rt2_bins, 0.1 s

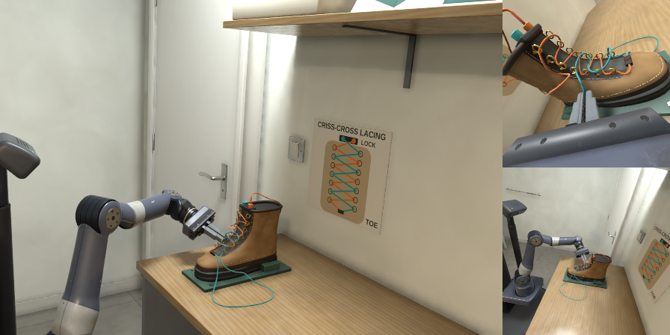R 555 57 94, 46 -81 -36, -87 -32 -39, 3. Base. Camera -205 -1167 642, 56 80 -21, 83 -56 6

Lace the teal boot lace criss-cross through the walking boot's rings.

0 127 128 124 120 138 133 254 128 128 128
